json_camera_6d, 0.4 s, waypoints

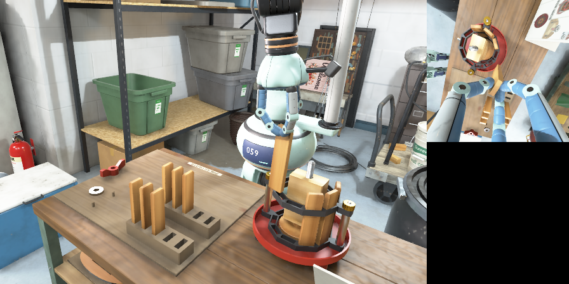R 141 -25 630, 11 93 36, -73 32 -61, 7, tips 0 -15 146, 6 7 143, -6 7 144. Base. Camera 549, 4 -92 -39
{"arm": {"position": [0.141, -0.025, 0.630], "rotation": [0.679, 0.199, -0.707, -0.727, 0.321, -0.607], "gripper": 0.007, "thumb": [0.000, -0.015, 0.146], "index": [0.006, 0.007, 0.143], "middle": [-0.006, 0.007, 0.144]}, "base": [0.000, 0.000, 0.000]}

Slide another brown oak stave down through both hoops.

{"arm": {"position": [0.183, -0.006, 0.637], "rotation": [0.764, 0.149, -0.628, -0.632, 0.366, -0.683], "gripper": 0.000, "thumb": [0.000, 0.000, 0.138], "index": [-0.004, -0.002, 0.135], "middle": [0.006, -0.003, 0.135]}, "base": [0.000, 0.000, 0.000]}
